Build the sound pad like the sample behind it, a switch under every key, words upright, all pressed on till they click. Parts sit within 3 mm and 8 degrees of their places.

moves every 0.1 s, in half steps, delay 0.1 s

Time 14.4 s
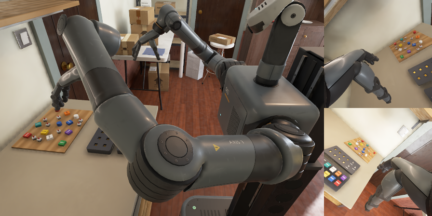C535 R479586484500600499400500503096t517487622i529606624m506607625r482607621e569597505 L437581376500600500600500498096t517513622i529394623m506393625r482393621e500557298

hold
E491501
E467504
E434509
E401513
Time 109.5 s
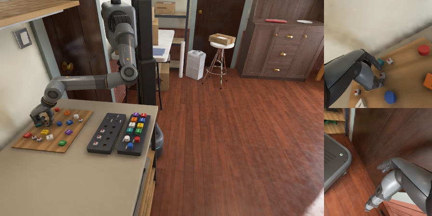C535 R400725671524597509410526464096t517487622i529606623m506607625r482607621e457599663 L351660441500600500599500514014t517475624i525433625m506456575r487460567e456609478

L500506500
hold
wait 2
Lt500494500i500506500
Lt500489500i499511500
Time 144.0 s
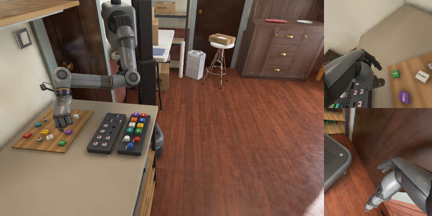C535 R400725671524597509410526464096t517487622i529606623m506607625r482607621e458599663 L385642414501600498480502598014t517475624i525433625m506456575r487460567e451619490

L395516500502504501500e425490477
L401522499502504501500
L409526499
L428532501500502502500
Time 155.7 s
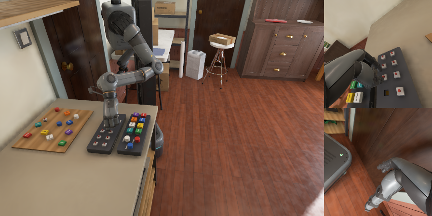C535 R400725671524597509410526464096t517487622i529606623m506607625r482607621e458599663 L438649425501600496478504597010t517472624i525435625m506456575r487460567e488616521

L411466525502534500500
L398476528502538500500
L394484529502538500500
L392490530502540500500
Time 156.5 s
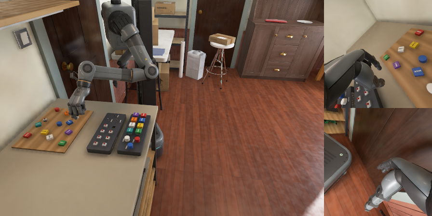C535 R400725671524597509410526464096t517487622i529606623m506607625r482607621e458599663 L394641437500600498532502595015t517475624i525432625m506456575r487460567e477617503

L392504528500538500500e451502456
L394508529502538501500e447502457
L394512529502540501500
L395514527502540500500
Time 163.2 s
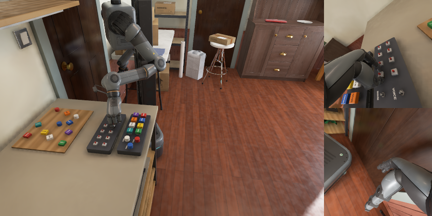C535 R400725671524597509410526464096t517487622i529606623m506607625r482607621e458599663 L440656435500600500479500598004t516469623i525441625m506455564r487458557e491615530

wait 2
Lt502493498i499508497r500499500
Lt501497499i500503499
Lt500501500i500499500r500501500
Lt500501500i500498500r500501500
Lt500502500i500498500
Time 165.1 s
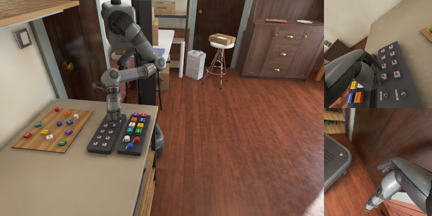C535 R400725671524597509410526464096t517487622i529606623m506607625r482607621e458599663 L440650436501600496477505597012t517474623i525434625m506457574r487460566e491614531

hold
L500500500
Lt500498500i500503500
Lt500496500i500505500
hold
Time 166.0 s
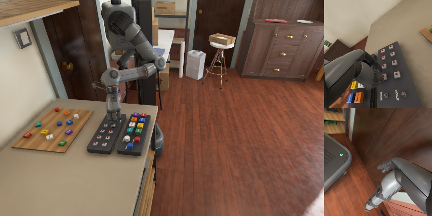C535 R400725671524597509410526464096t517487622i529606623m506607625r482607621e458599663 L440650435501600496477504597002t517468623i524442625m506457575r487460566e491614531

Lt500497501
Lt500498500
Lt500496499i499504499m500500499r500500499
Lt500498500i500501500m500499500r500500501
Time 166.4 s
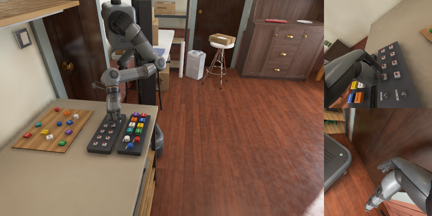C535 R400725671524597509410526464096t517487622i529606623m506607625r482607621e458599663 L440650435501600496477504597000t517465624i524444625m506457575r487460566e491614531

L500506500500498500500t500499500i500499500
L500514500r500500501
L500518500i500499500
L502518500
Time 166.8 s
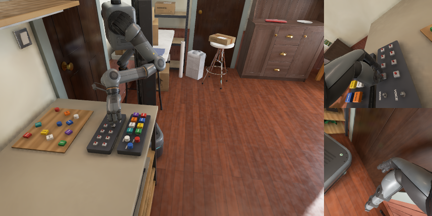C535 R400725671524597509410526464096t517487622i529606623m506607625r482607621e458599663 L440653435501600496476504597000t517464624i524444625m506456575r487460567e491615531

L502520501
L502522501
L503532503e501498504
L501540504
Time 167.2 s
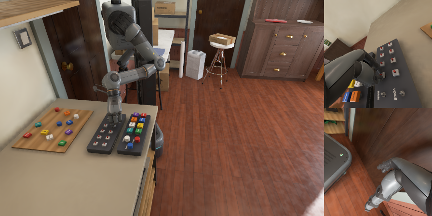C535 R400725672524597509410526464096t517487622i529606623m506607625r482607621e457599663 L441655436501600494476506597000t516464623i524444625m506456575r487460567e491615532

L500538502
hold
L504518499i500501500
L501502498
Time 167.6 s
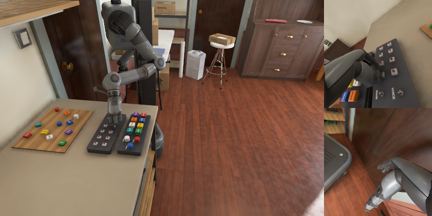C535 R400725672524597509410526464096t517487622i529606623m506607625r482607621e457599663 L440656436500600494476506597000t517462623i524442625m506456575r487460567e491615533

L501492496
L500486498t501501501i500501500
L500488500
hold
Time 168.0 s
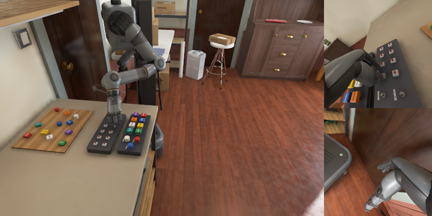C535 R400725671524597509410526464096t517487622i529606623m506607625r482607621e458599663 L440654435501600496476504597000t517464624i524444625m506456575r487460567e491615532

L500498500t500499500
hold
L500498500
L500488500
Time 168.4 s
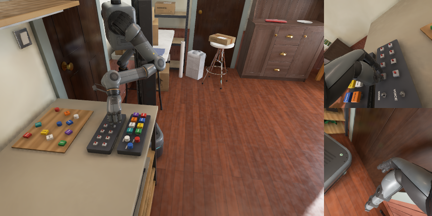C535 R400725671524597509410526464096t517487622i529606623m506607625r482607621e458599663 L440653435501600496476504597000t517463624i524444625m506456575r487460567e491615532

L500476500
L500470500
L500470500
L500476500
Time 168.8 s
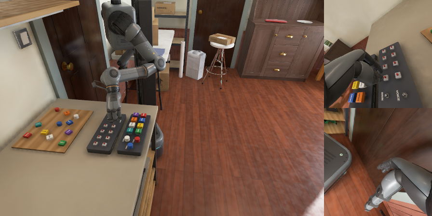C535 R400725671524597509410526464096t517487622i529606623m506607625r482607621e458599663 L440647435501600496476504597000t517463624i524444625m506456575r487460567e491614531

L500484500
hold
hold
hold
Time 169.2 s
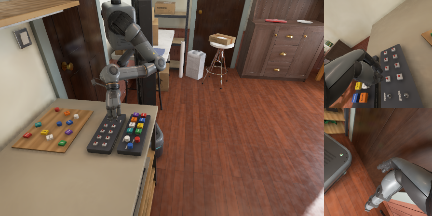C535 R400725671524597509410526464096t517487622i529606623m506607625r482607621e458599663 L440645435501600496476504597000t517463624i524444625m506456575r487460567e491614530

Lt499502500i500497501m500501501
Lt499512502i501487503m500499509
Lt500525503i503468503m500487533
Lt501533501i503466501m500456547
Lt501537497i503467497m500442539
Li502479496m500448518
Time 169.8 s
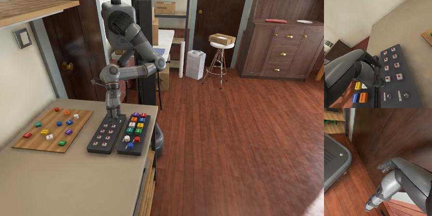C535 R400725671524597509410526464096t517487622i529606623m506607625r482607621e458599663 L440645435501600496476504597050t517490627i527412628m506434617r487460567e491614530

Lt499518496
Li501492498
hold
hold
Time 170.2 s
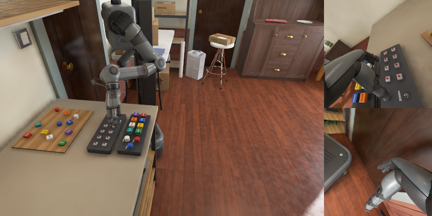C535 R400725671524597509410526464096t517487622i529606623m506607625r482607621e458599663 L440645435501600496476504597096t517512622i529395624m506394625r487460567e491614530

L490490502500502500500t500492502i500503501m500502500e504496491
L476482504500508500500t500486502i499508501m500508500
L453480509500522500500t500483502i499511501m500511500
L429484515500538500500t500488500i499510500m500511500
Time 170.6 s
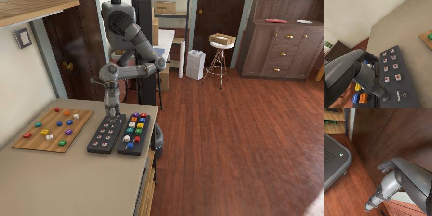C535 R400725671524597509410526464096t517487622i529606623m506607625r482607621e457599663 L437643436501600496481504598087t517503624i528402626m506398625r487460567e492614527

L412488517500556500500t500491499m500511499
L406492518502570500500t500491500i500505499m500512500
L410498517502576500500t500487500i499508499m500512500e523470449
L417502516500580500500t500493500i499509499m500512500e525464443
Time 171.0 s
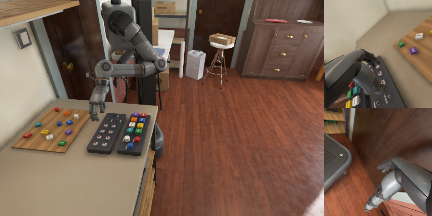C535 R400725671524597509410526464096t517487622i529606623m506607625r482607621e457599663 L418641440499600496525504597062t517490624i527411625m506412624r487460567e495610518

L426504516500582500500t500492500i499510500m500512500e522460439
L431504514500580500500t500498500i499510500m500505500e517454432
L437506511500580502500t500498500i500505500m500505500e509448424
L441510510502582501500t500498500i500505500e499446418
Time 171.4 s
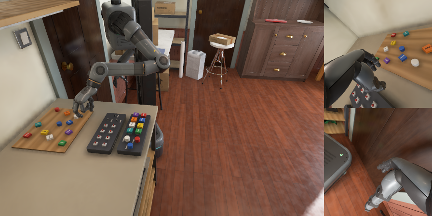C535 R400725671524597509410526464096t517487622i529606623m506607625r482607621e458599663 L402642443498600497575503566042t517482624i526423625m506424625r487460567e498601503

L445510509502582500500i500501500m500503500r500500499
L447510509500580500500t500499500i500502500m500501500
L448512508500580502500t500496500i500502500m500502500e458464419
L452514505500580502500t500499500i500501500m500499500e444480427
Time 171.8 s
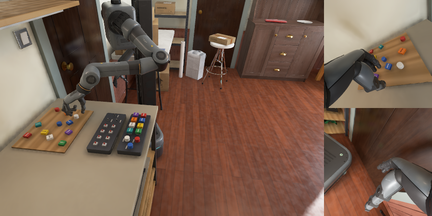C535 R400725671524597509410526464096t517487622i529606623m506607625r482607621e457599663 L390644445498600499599502511038t517481624i526426625m506427625r487460566e492590485

L456516504500576500500m500499500r500500501e433492436
L460518505500570500500m500499500
L466522506500558500500
L474524504500546500500
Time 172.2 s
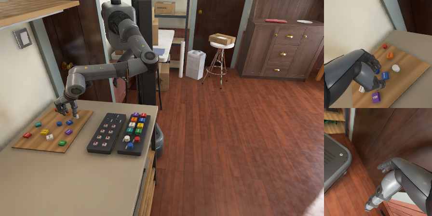C535 R400725671524597509410526464096t517487622i529606623m506607625r482607621e458599663 L380648447497600501590503457037t517480624i526427625m506426625r487460567e478590473

L486524501500530500500
L494520499500516500500
L498512500
hold
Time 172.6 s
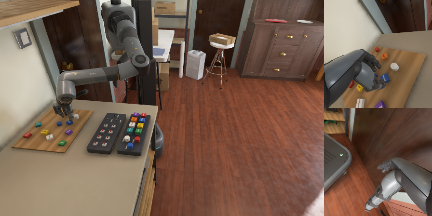C535 R400725671524597509410526464096t517487622i529606623m506607625r482607621e458599663 L378653447498600502580503440037t517480624i526427625m506426625r487460567e472592471

hold
L500510500
L498522500
L498528500
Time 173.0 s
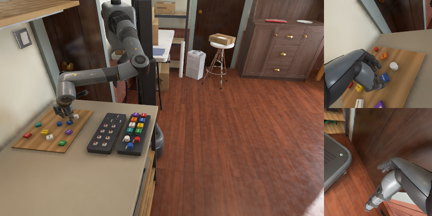C535 R400725671524597509410526464096t517487622i529606623m506607625r482607621e458599663 L378655447498600502580503440037t517480624i526427625m506426625r487460567e472593472

L500528502
L500522502
L500514500
hold
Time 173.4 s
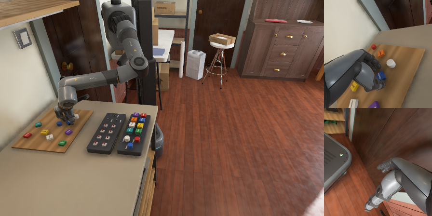C535 R400725671524597509410526464096t517487622i529606623m506607625r482607621e458599663 L377660447498600502580503440037t517480624i526427625m506426625r487460567e471595472

hold
hold
Lt500494500i499506500m500506500
Li499510500m500511500
Li500505500m500507500
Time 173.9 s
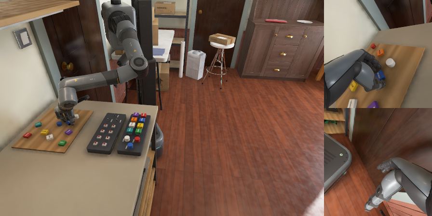C535 R400725671524597509410526464096t517487622i529606623m506607625r482607621e458599663 L377660447498600502580503440029t517476624i526431625m506431625r487460567e471595472

Lt500495500i499506500m500505500
Lt500497499i500501499m500500499
Lt500492498i500504499m500503499r500500498
Lt501487496i500506498m500505498r500500497
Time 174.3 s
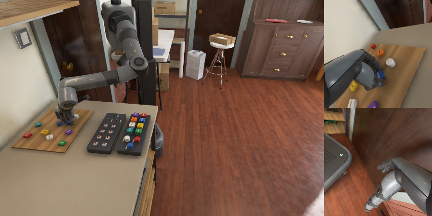C535 R400725671524597509410526464096t517487622i529606623m506607625r482607621e458599663 L377660447498600502580503440024t517474624i525434625m506434624r487460567e471595472

Lm500506498
L500494500t501487497i499508498m500507498r500500497
L500480500t501488497r500500497
L507460496500492500500
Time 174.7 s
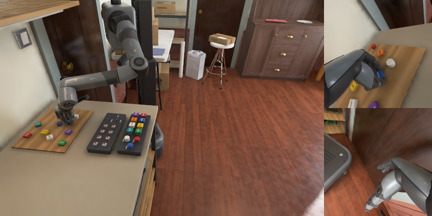C535 R400725671524597509410526464096t517487622i529606623m506607625r482607621e458599663 L377659447498600502580503440022t517473623i525434624m506434625r487460563e471594472

L520438489500476500500r500500497
L536432479500456500500
L554442469500436500500
L564456460500422500500r500499497
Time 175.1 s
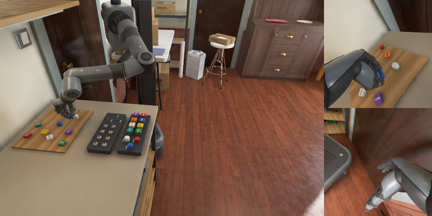C535 R400725671524597509410526464096t517487622i529606623m506607625r482607621e458599663 L385646443498600501595502468022t517473623i525435624m506435625r487460560e484588476

L566468458500418502500
L564478456500418502500
L564486456500418500500
L566490458500418500500r500499499
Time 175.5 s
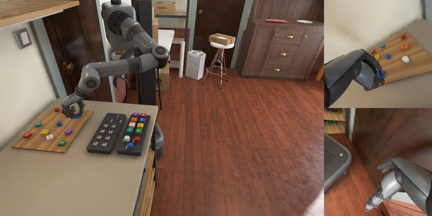C535 R400725671524597509410526464096t517487622i529606623m506607625r482607621e458599663 L399640433498600499596503529022t517473623i525435624m506435625r487459558e498587488

L568496457500418500500
L567502455500418500500
L565508456500418500500
L562514458500420500500
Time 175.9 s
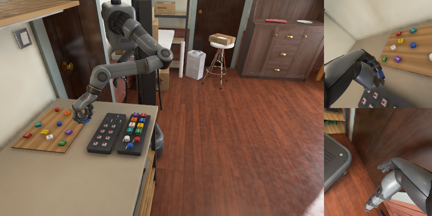C535 R400725671524597509410526464096t517487622i529606623m506607625r482607621e458599663 L414640424498600498561503579022t517473623i525435624m506435625r486458557e500596500

L561520461500424498500
L551528465500434498500
L537538475500450498500
L523540484500468498500
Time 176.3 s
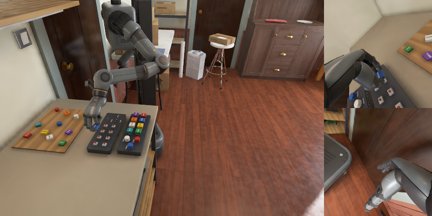C535 R400725671524597509410526464096t517487622i529606623m506607625r482607621e458599663 L425645417499600497518503598022t517473623i525435624m506435625r486458557e495605505

L509532494
L502520500
L500510500
hold
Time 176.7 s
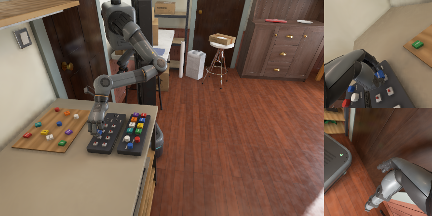C535 R400725671524597509410526464096t517487622i529606623m506607625r482607621e458599663 L427650416500600497512503599022t517473623i525435624m506435625r486458557e493608506

hold
hold
L498506500
L496510501500498500500
L498514500
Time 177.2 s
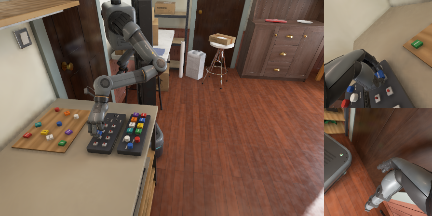C535 R400725671524597509410526464096t517487622i529606623m506607625r482607621e458599663 L426651416500600497511503599022t517473623i525435624m506435625r486458557e492608506

L498514500
L498510500
L500506500
hold
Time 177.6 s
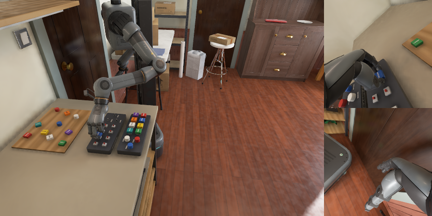C535 R400725671524597509410526464096t517487622i529606623m506607625r482607621e458599663 L426653416500600497511503599022t517473623i525435624m506434625r486458557e492609506

hold
L500500500
L500494500500502500500t502488497m500507497
hold
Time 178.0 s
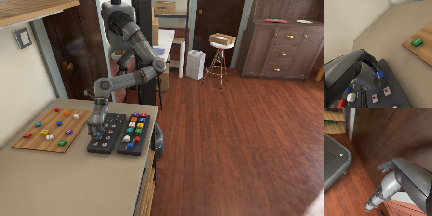C535 R400725671524597509410526464096t517487622i529606623m506607625r482607621e458599663 L426653416500600497512503599022t517473623i525435624m506435625r486458557e492609506

L500496500500502500500
L500502500
L502506500
L500508500
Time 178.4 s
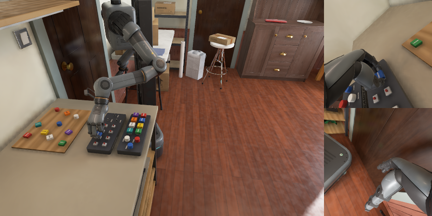C535 R400725671524597509410526464096t517487622i529606623m506607625r482607621e458599663 L426653416500600497513503599022t517474623i525435624m506435624r486458557e492608506

L500506500
hold
hold
L500504500t503474491i499513496m500512495r500500501
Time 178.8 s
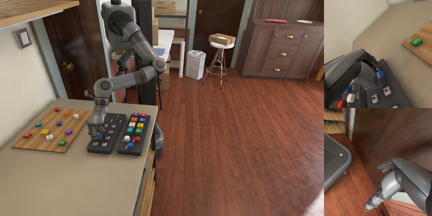C535 R400725671524597509410526464096t517487622i529606623m506607625r482607621e458599663 L426653416500600497513503599022t517474623i525435624m506435624r486458557e492609506

L500506502t505458481i498522492m500520491
L500510502t507450472i498527489m500524487
L502516501i498527488m500525487
L502522501t508451472i498528488r500500499
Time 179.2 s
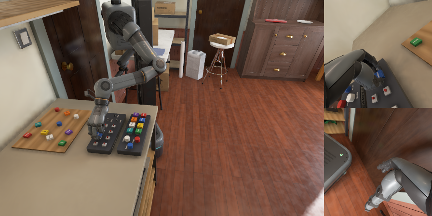C535 R400725671524597509410526464096t517487622i529606623m506607625r482607621e458599663 L426654416500600496513504599020t516471623i525435624m506435624r487458558e492609507

L505530503
L505538503
L505542503
L507544502
